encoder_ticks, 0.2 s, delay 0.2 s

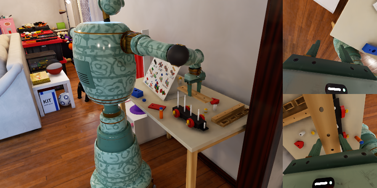R joints 93 103 -107 126 -128 88 -76, 271 -467 174, 1 -1 -100, -97 26 -1, 55. L joints 81 86 -93 130 105 -92 73, 318 373 181, 0 0 -100, 1 -100 0, 62. Torso joints 374. Base. Camera -696 -1092 711, 60 67 -43, 72 -69 -6
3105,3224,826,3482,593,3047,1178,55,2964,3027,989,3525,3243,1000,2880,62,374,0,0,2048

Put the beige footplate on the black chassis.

3089,3282,807,3542,569,3029,1195,45,2964,3025,988,3524,3243,1000,2880,62,375,0,0,2048
